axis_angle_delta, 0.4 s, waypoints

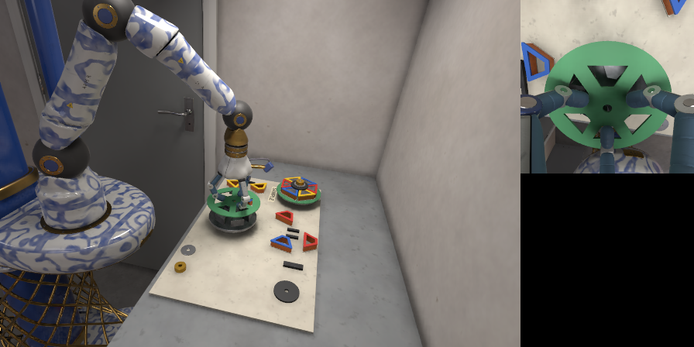R 433 164 87, 0 0 -100, -29 -96 0, 49, tips 0 -32 135, 29 16 134, -28 16 134. Base. Camera 624 -524 561, -15 87 -47, 97 21 8

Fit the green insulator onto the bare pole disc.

position: -0.2 0.0 -0.2; rotation: -0.15 0.14 -0.98 0.6; gripper: 3.5; thumb: 0.0 1.8 -0.9; index: -2.3 -1.2 -1.4; middle: 2.3 -1.3 -1.4
base: 0.0 0.0 0.0
